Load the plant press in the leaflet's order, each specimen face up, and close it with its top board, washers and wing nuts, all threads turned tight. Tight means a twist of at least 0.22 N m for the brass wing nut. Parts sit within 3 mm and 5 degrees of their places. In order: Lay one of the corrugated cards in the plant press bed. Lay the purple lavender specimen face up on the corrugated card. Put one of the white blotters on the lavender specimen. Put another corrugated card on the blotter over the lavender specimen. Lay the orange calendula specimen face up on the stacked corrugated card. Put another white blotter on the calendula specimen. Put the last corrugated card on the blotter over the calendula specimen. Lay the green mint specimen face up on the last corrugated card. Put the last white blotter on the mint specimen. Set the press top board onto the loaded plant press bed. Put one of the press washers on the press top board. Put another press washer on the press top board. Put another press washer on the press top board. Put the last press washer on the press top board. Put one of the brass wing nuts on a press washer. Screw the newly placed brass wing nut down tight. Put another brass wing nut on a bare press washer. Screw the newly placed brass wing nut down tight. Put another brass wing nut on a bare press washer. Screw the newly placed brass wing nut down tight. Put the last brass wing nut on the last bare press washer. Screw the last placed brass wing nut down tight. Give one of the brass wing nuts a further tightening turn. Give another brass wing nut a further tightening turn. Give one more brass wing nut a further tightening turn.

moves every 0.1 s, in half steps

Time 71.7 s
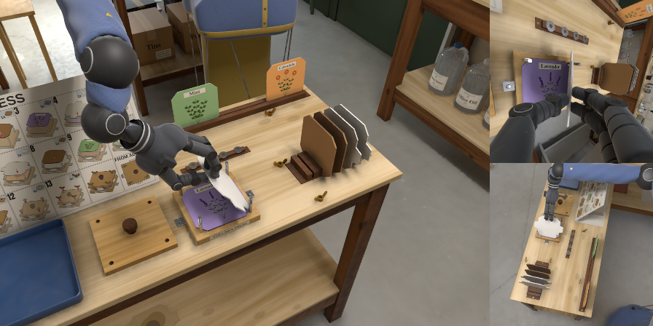C544 R479655402557577529567436537001t500485676i515509677m485508678e401563492

Rt500496500i500504500m500504500
Rt500490500i500512500m500513500
Rt500491500i500512501m500513500
Rt500493500
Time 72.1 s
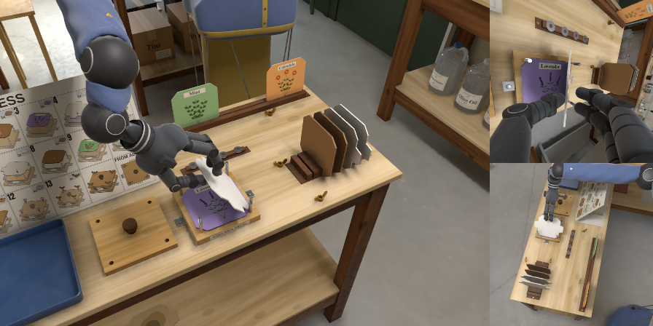C544 R480655402557577529567436537020t500476676i515519677m485519677e401563492

Rt500497501
R501498504
R494504501
R487512496i500501500
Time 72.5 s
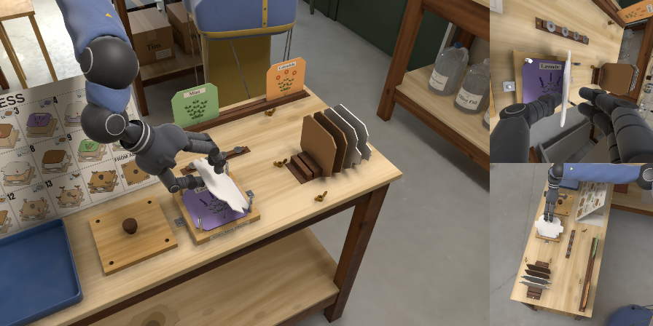C544 R479655402557577529567436537027t500473677i515522678m485523678e401563492

R480526491
R476538490
R478550489
R480552491
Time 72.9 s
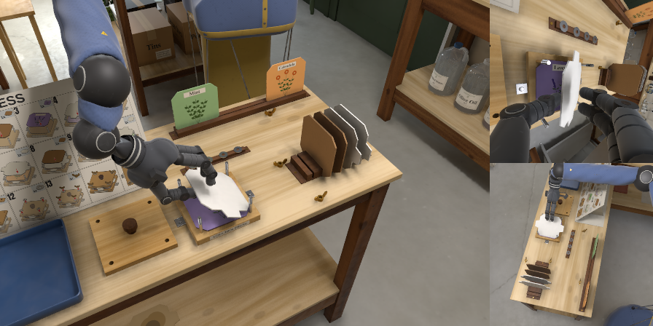C544 R475662400557576529567436537028t500473677i515523678m485523678e402567491

R487546496
R489534498498500502500
R489524498499500504500
R487514496497500507500
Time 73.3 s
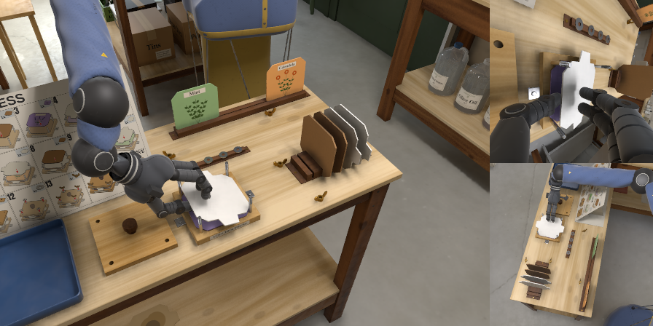C544 R471672398557577529568436537028t500473677i515523678m485523678e403572489

R483504493494500511500
R480494491490500516500
R483478493489500520500
R487466496488498524500t500502500e536468498
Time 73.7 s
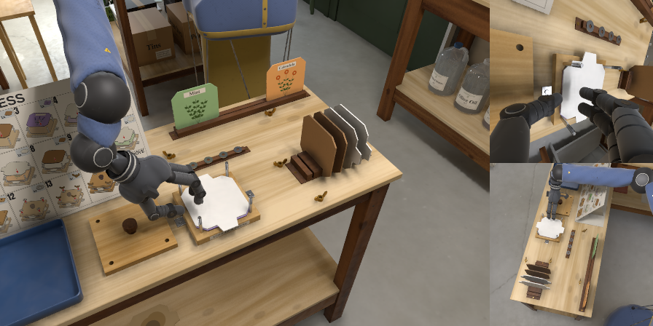C544 R467672396549584525573445540028t500473677i515523678m485523678e405567490

R496452499489490522500e556466495
R505450503491478518500e578468492
R515456508490462514500e609474487
R522466513492450511500e631486483
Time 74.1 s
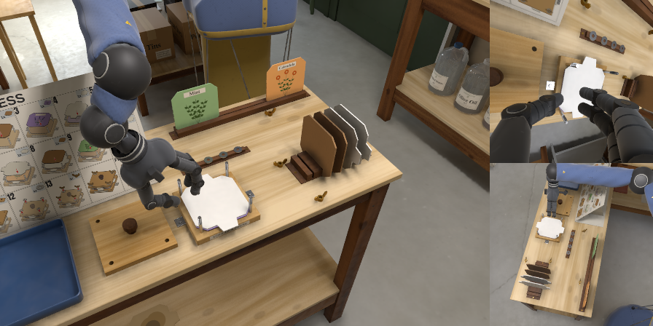C544 R466663396535591524572458555026t500475677i515523678m485523678e416559489

R529474514492446511500e637502482
R533480517491446509500e633522481
R538484524493446507500e619528485
R552482532491440506500e596502495
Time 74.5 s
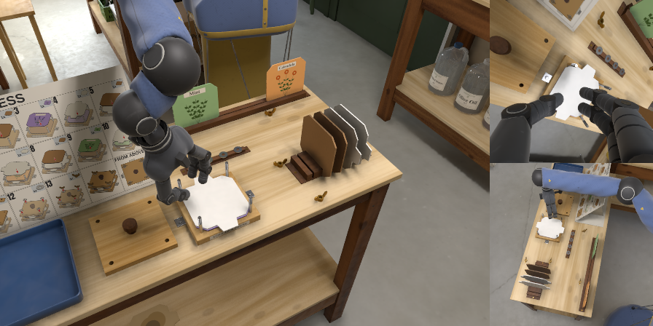C544 R472659398519594528549466581026t500475677i515523678m485523678e436559487

R567478542489432506500e575460512
R577476550488430504500e554438524
R584472555486428502500
R586472555486430500500e530448524
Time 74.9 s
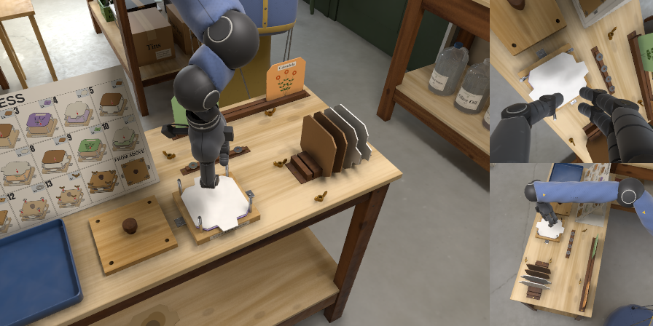C544 R485655405505597526511474596026t500475677i515523678m485523678e445546491

R590472555486432498500
R589474553486432498500
R590474555487432496500e517464520
R592474556489432492500e508474515
